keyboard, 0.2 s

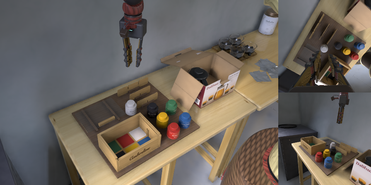R -15 612 863, 0 100 -2, 94 -1 -33, 25. Camera 1640, 1 67 74, 100 -1 0

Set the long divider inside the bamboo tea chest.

> a6 f24 w40 e11 x5
